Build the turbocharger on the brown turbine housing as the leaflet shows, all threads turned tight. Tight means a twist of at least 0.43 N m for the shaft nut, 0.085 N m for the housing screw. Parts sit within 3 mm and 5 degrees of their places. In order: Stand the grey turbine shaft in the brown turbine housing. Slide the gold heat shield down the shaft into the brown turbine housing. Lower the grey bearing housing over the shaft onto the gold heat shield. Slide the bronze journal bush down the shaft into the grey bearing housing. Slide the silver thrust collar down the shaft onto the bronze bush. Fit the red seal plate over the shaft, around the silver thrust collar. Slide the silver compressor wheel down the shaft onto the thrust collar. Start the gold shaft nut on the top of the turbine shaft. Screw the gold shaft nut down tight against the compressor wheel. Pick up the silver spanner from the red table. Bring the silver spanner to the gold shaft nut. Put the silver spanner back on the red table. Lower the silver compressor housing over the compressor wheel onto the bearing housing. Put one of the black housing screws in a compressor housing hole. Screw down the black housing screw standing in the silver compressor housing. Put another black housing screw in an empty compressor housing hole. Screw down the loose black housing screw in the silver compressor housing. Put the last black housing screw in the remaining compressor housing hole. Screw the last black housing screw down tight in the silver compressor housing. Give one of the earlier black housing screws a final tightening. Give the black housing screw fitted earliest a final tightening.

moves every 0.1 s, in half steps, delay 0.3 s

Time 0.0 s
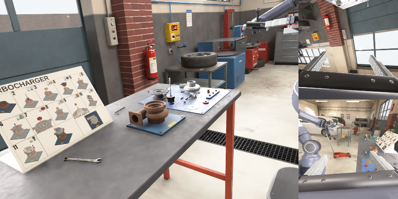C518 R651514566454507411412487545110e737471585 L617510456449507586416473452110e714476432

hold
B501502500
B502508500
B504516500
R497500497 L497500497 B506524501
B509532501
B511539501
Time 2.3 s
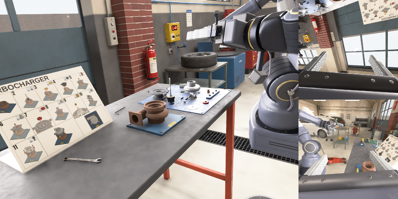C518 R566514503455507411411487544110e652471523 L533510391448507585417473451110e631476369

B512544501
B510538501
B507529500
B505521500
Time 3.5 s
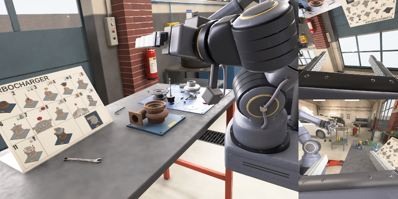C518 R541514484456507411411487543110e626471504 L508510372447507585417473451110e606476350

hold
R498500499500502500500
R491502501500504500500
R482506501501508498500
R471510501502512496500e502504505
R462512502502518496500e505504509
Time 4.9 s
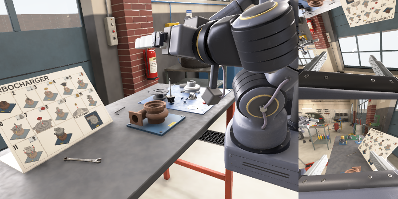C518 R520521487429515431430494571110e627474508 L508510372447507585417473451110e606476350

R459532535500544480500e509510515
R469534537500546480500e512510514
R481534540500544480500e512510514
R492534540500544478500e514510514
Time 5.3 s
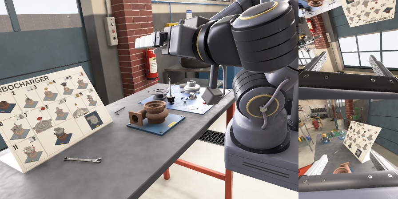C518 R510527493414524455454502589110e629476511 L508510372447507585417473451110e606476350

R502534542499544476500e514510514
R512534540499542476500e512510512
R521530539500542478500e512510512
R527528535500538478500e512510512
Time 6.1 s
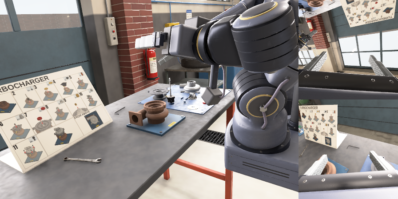C518 R513541508414551507512507599110e634480516 L508510372447507585417473451110e606476350

R536512517502522486500e508506508
R532510516501520487500e507506505
R526508511502514490500e503504503
R518506508503510493500e503504503
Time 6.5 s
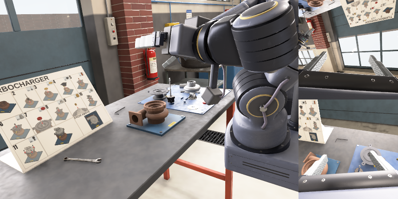C518 R520544513424561523531503595110e636481518 L508510372447507585417473451110e606476350

R512502503502506496500e501502503
hold
R502498501
hold
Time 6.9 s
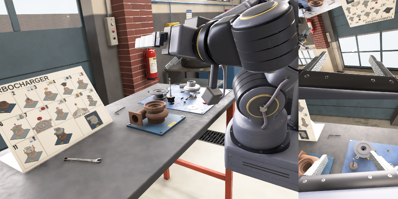C518 R524546515429564529538500592110e637482519 L508510372447507585417473451110e606476350

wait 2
R491518511500500500460
R479538524500500500460
R475560529500500500460
R479568524
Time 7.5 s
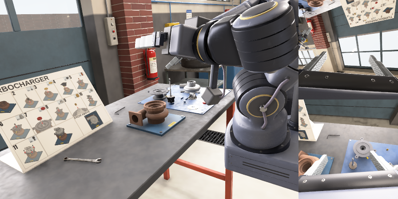C518 R524546515429564530539500592110e636483520 L508510372447507585417473451110e606476350

R488570514500500500460e469552543
R495568507500500500460e474552541
R500560500500500500460e480546533
R503548499500500500473
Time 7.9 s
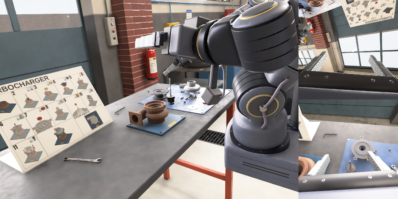C518 R520558520429564530539500592084e629492528 L508510372447507585417473451110e606476350

R501530498
hold
hold
R503498499500500500464
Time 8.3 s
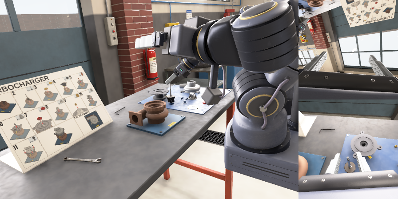C518 R519570521429564529538500592035e625500534 L508510372447507585417473451110e606476350

hold
hold
hold
hold
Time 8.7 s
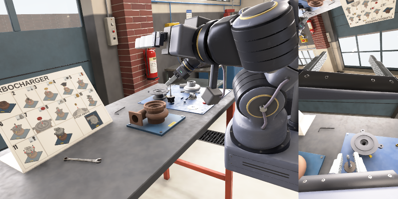C518 R519570521429564529538500592014e625500534 L508510372447507585417473451110e606476350

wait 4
R503498499
hold
hold
hold
R501472498
R500442496
R495414485
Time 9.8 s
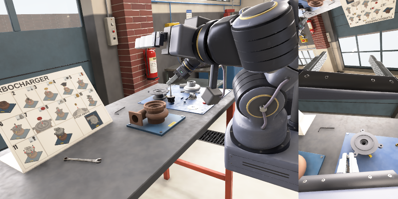C518 R519570521429565529538500592005e625500534 L508510372447507585417473451110e606476350

R489406469e509448458
R479414446
R471430429
R464446411
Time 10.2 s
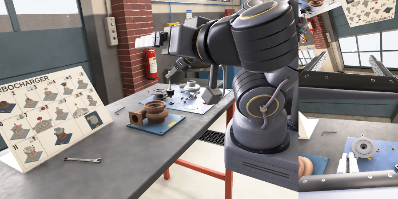C518 R518556518430565529538500592005e628490526 L508510372447507585417473451110e606476350

R462456404
R461464401e423496481
R462464404e420500478
R462468404
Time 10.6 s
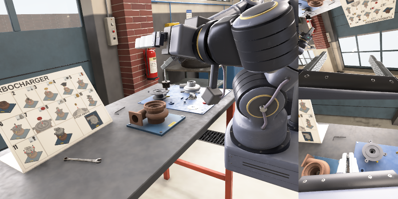C518 R512544501430565529538500592005e619485521 L508510372447507585417473451110e606476351

R462470404
R462484408
R467504417
R478536439
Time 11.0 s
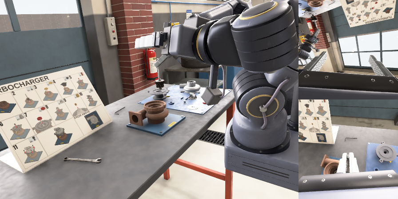C518 R504538482430565530539500592005e603485515 L508510372447507585417473451110e606476350

R488558462e444526488
R496572483e456532501
R500572494
R503564499
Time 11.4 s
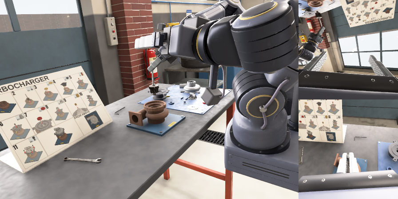C518 R498544469429564530539500592005e589488509 L508510372447507585417473451110e606476350

R502552501
R504530502
hold
hold
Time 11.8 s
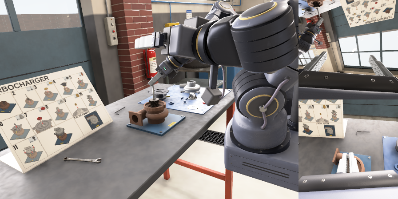C518 R498557468429564529538500592005e583493510 L508510372447507585417473451110e606476350

R502498501
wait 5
R504510502
R504522502
R502526501
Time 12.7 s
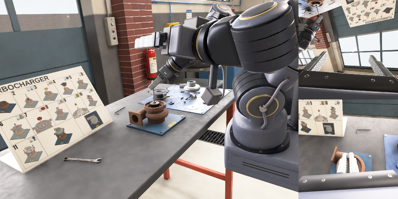C518 R498559468429565529538500592005e582494510 L508510372447507585417473451110e606476350

R502520501
R503516499
R504516500
R502510501
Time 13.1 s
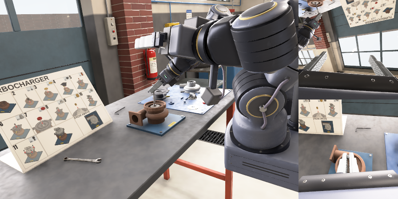C518 R498563468429564529538500592005e580496510 L508510372447507585417473451110e606476350

R502502501
hold
hold
R502500501500500500525
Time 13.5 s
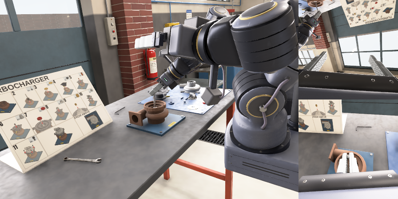C518 R498565468429564529538500592005e580497510 L508510372447507585417473451110e606476350

hold
R502498501
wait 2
R502498501
hold
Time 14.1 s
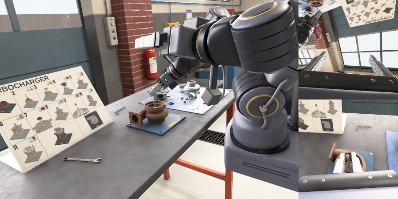C518 R498565468429564529538500592030e580497510 L508510372447507585417473451110e606476350

hold
R502472501
R506446502500502500540
R518422510500506500540e540464502
R535424521500510500540
R558458542500518500540
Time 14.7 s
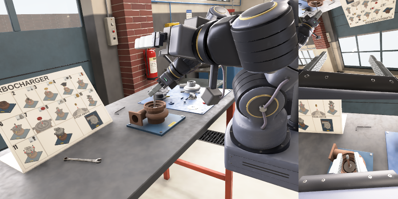C518 R498562468429564529538500592030e582494510 L508510372447507585417473451110e606476350

R578502552499524497540
R587534560499526497527
R588546559498526499500e538492518
R585550557498526499500e530498517
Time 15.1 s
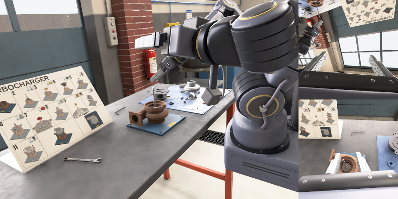C518 R506551474432564536547500588054e593487512 L508510372447507585417473451110e606476350

R585550557499526497500e526500515
R585550557499526497500e525502513
R583552554499526497500e520504515
R580560553501526498500e506514518
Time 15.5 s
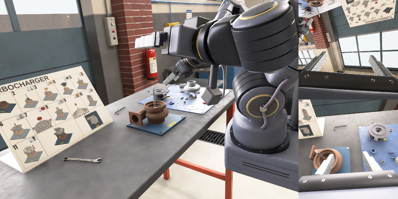C518 R524560486440566546562501578074e600486515 L508510372447507585417473451110e606476350

R572570545501522498500
R555582534499516497500
R539588525498512499500
R519576512
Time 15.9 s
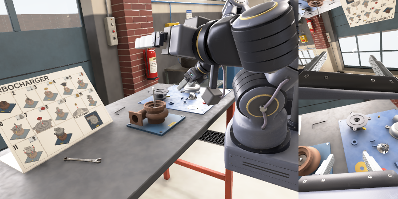C518 R540572497450566556575500566074e602488519 L508510372447507585417473451110e606476350

R509560504
R503530499
R503510499
hold
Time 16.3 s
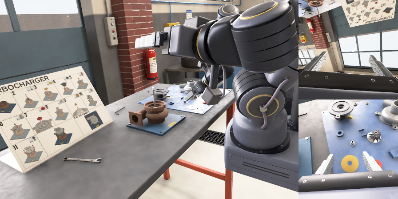C518 R547588501454567559579500561074e592500523 L508510372447507585417473451110e606476350

hold
R500510500
R500520500
R500524500
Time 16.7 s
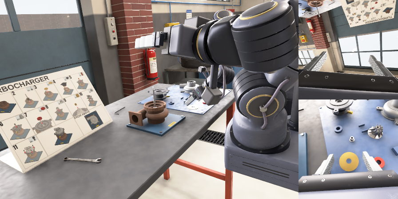C518 R547591501454567559579500561074e591501523 L508510372447507585417473451110e606476350

R500520500
R502514501
R502508501500502500500
hold
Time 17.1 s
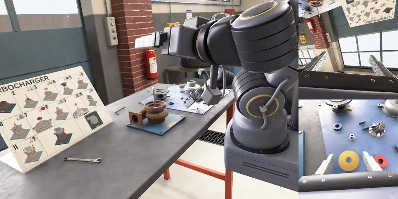C518 R546595501454567559579500561074e588505524 L508510372447507585417473451110e606476350

hold
hold
R503502499500500500479
hold
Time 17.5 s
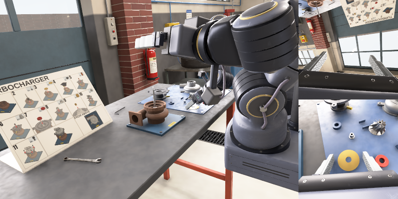C518 R547596501455567559580500560074e587506524 L508510372447507585417473451110e606476350

hold
hold
hold
hold
hold
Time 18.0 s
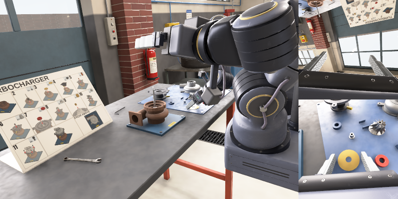C518 R547596501455566560580500560056e586506524 L508510372447507585417473451110e606476350

hold
R500472500e524476504
R498440499498498499500
R485412489500492500500
R467404475500484500500
R442412458500472500500
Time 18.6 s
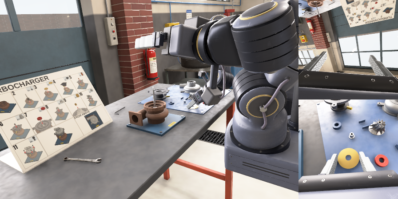C518 R546593501455567559580500560056e591502524 L508510372447507585417473451110e606476350

R423422446500464500500
R416432441500460500500e516478487
R415434438499458502500e509488493
R415434438499458502500e507492494
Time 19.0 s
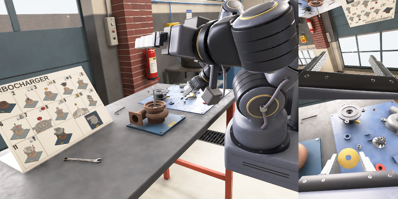C518 R538575495447567552570500571056e601488518 L508510372447507585417473451110e606476350

R415432438500458500500e499494493
R415432438500458500500
R418436437499458502500
R421452439499458502500
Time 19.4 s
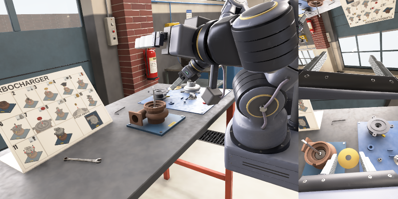C518 R520561482434567535547500588056e602486516 L508510372447507585417473451110e606476350

R429474447500464500500
R457520467500478500500e459532509
R484558487e462538512
R502582501e466540514
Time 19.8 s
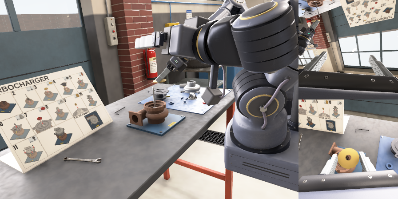C518 R504550470427567515520500598056e597488515 L508510372447507585417473451110e606476350

R504582502e467540512
R503574499e467540512
R503560499
R502536501
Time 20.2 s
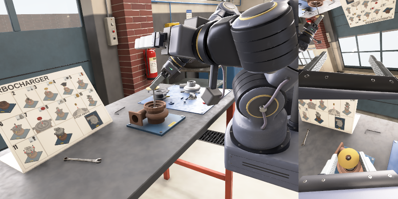C518 R500562467427567510514500599056e589496518 L508510372447507585417473451110e606476350

hold
hold
R504498500500498500500
hold
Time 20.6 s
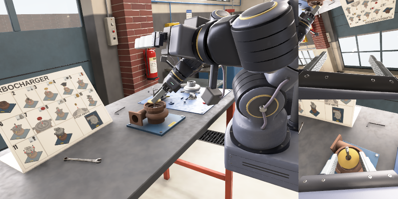C518 R499572467427567510514500599056e585501519 L508510372447507585417473451110e606476350

R502498501
R500500500
R500510500
R502522501
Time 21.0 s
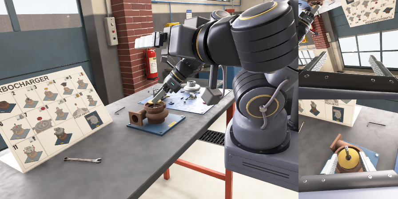C518 R500572467427567509513500599056e585501519 L508510372447507585417473451110e606476350

R502524501
R502520501
R502510501
hold
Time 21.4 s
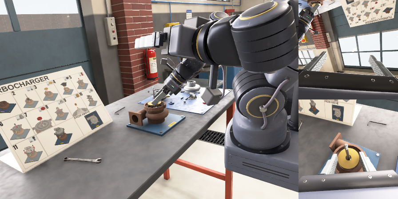C518 R499576467427567509513500599056e584503519 L508510372447507585417473451110e606476350

hold
hold
R502498501500500500505
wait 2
R500498500
hold
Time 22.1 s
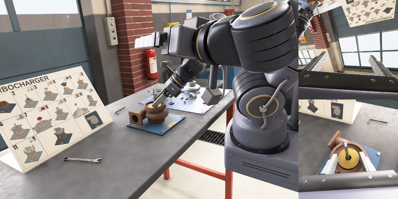C518 R499577467427567509513500599056e583504520 L508510372447507585417473451110e606476350

hold
hold
R502472501
R502442501
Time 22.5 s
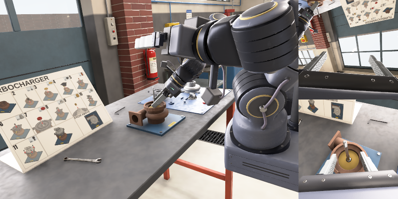C518 R499577467427567509513500599061e583504520 L508510372447507585417473451110e606476350

R502412501
R502402505500502500531e546446489
R504402526496506494500e554454496
R507416551494510484500e557466504
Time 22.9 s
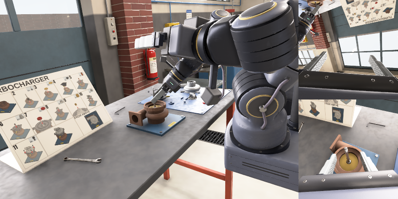C518 R499567467427567510513500599061e588497518 L508510372447507585417473451110e606476350

R510452580490514476500e548486516
R511488598488516471500e533506525
R512514611487520469500e520520530
R512522611487520469500e507528529
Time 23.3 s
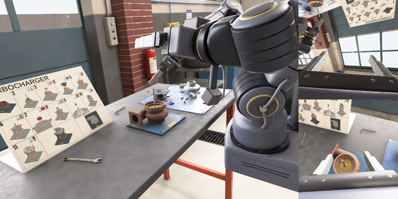C518 R500551477434574511519502598092e598490518 L508510372447507585417473451110e606476350

R512524607487520469500e500532526
R513524609487520469500
R514524608487520469500
R514522608487520469500
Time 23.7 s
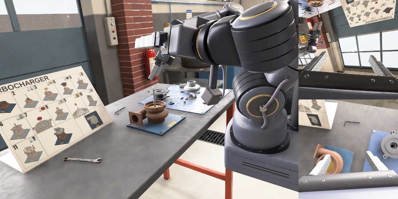C518 R502554499453588511533506594092e601495524 L508510372447507585417473451110e606476350

R512522605487520469500
R512524605488520467500
R514530601489520469500
R513540594490518472500
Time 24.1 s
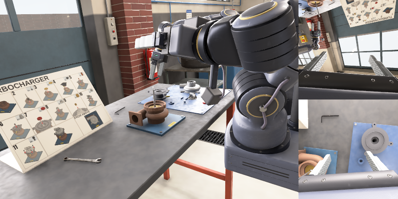C518 R505559521475597507547505588092e597502527 L508510372447507585417473451110e606476350

R511560576492516477500
R508576553496512483500
R505572530499506491500
R502556512
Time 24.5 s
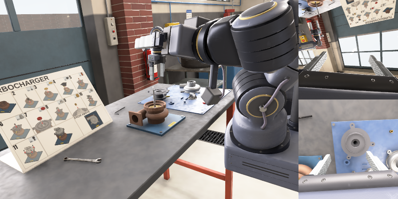C518 R507568540496600501559502581092e587512527 L508510372447507585417473451110e606476350

R501530503500500500500
R502512501
hold
hold
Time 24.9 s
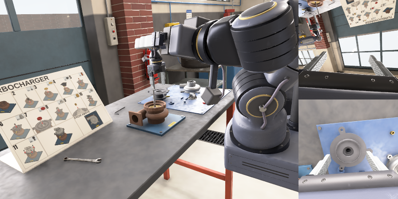C518 R507580544501600500561500579092e584519528 L508510372447507585417473451110e606476350

hold
hold
hold
R502496496
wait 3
R502510501
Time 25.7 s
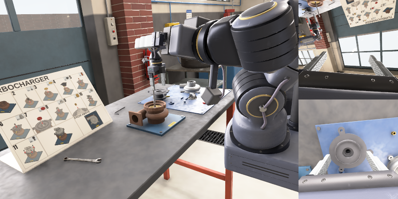C518 R507580544500600500561500579092e584519528 L508510372447507585417473451110e606476350

R502520501
R504526500
R503522499
R503514499
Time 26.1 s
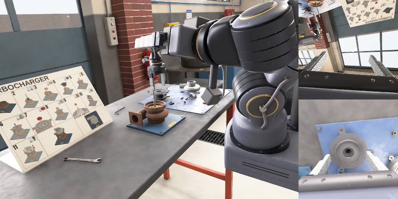C518 R507582544500600500561500579092e584520529 L508510372447507585417473451110e606476350

hold
R503500499
hold
R503500499500500500468
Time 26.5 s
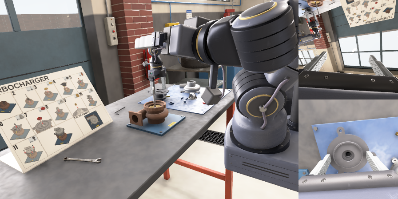C518 R507586544500600500561500579092e584521529 L508510372447507585417473451110e606476350

hold
hold
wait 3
R502500501
hold
